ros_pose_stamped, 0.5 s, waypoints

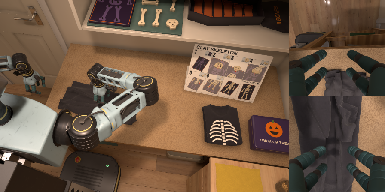R 387 -134 121, -9 0 -100, -99 4 9, 36, tips 19 -26 131, 19 26 131, -19 26 131, -19 -26 131. L 382 252 113, -9 0 -100, 100 -4 -9, 35, tips 18 26 131, 19 -26 131, -19 -26 131, -19 26 131. Base. Camera -108 -464 1164, 47 9 -88, 19 -98 0
right_pose: {position: {x: 0.3868, y: -0.1337, z: 0.1207}, orientation: {x: 0.693, y: -0.720, z: -0.033, w: 0.033}}
right_gripper: {position: 0.0363}
right_thumb: {thumb_x: 0.0187, thumb_y: -0.0263, thumb_z: 0.1310}
right_index: {index_x: 0.0186, index_y: 0.0262, index_z: 0.1308}
right_middle: {middle_x: -0.0186, middle_y: 0.0262, middle_z: 0.1311}
right_ring: {ring_x: -0.0186, ring_y: -0.0259, ring_z: 0.1315}
left_pose: {position: {x: 0.3816, y: 0.2517, z: 0.1126}, orientation: {x: -0.720, y: -0.693, z: 0.033, w: 0.032}}
left_gripper: {position: 0.0353}
left_thumb: {thumb_x: 0.0184, thumb_y: 0.0258, thumb_z: 0.1311}
left_index: {index_x: 0.0186, index_y: -0.0258, index_z: 0.1313}
left_middle: {middle_x: -0.0186, middle_y: -0.0261, middle_z: 0.1310}
left_ring: {ring_x: -0.0186, ring_y: 0.0258, ring_z: 0.1309}
base: {forward: 0.0000, left: 0.0000, turn_left: 0.000}

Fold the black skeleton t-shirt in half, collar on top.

right_pose: {position: {x: 0.4469, y: -0.0561, z: 0.1296}, orientation: {x: 0.866, y: -0.499, z: -0.025, w: 0.012}}
right_gripper: {position: 0.0443}
right_thumb: {thumb_x: 0.0187, thumb_y: -0.0303, thumb_z: 0.1310}
right_index: {index_x: 0.0186, index_y: 0.0302, index_z: 0.1308}
right_middle: {middle_x: -0.0186, middle_y: 0.0302, middle_z: 0.1311}
right_ring: {ring_x: -0.0186, ring_y: -0.0299, ring_z: 0.1314}
left_pose: {position: {x: 0.3670, y: 0.2026, z: 0.1263}, orientation: {x: -0.500, y: -0.866, z: 0.011, w: 0.023}}
left_gripper: {position: 0.0433}
left_thumb: {thumb_x: 0.0184, thumb_y: 0.0298, thumb_z: 0.1312}
left_index: {index_x: 0.0186, index_y: -0.0298, index_z: 0.1313}
left_middle: {middle_x: -0.0186, middle_y: -0.0301, middle_z: 0.1310}
left_ring: {ring_x: -0.0186, ring_y: 0.0298, ring_z: 0.1309}
base: {forward: 0.0000, left: 0.0002, turn_left: 0.000}
